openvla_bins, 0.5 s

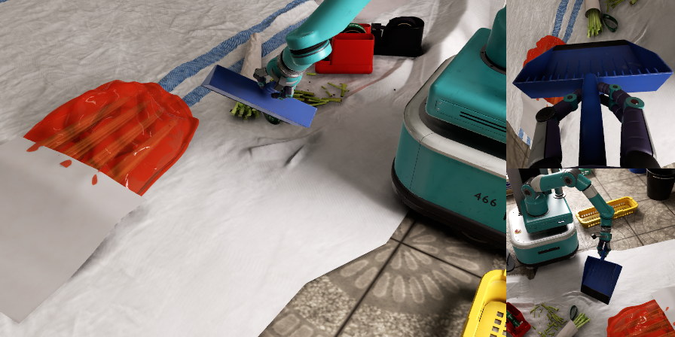R 36 -175 1544, -30 26 92, 90 41 18, 16, tips 0 -15 121, 10 15 123, -10 15 122. Camera 1151, 1 -76 -65

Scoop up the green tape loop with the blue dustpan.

116 78 164 115 134 187 2 128 128 128 128 128 127 128 128 128
